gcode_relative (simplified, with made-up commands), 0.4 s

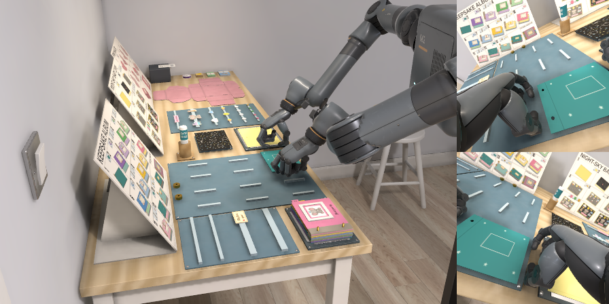R 470 -379 12, -5 20 -98, 99 12 -3, 16, tips 17 24 107, 26 69 109, 6 44 74, -13 40 66. L 425 -196 9, 5 -21 -98, -92 -38 3, 16, tips 17 -24 107, 26 -69 109, 6 -44 75, -13 -41 67. Base. Camera 515 1028 649, 7 -90 -42, -100 -6 -3

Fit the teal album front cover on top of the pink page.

T1 G91 G1 X-0.3 Y2.0 Z-11.4 A0.0 B0.0 C0.0 S16.0
T2 G91 G1 X0.4 Y-1.5 Z-11.0 A-0.4 B0.3 C-0.5 S16.6
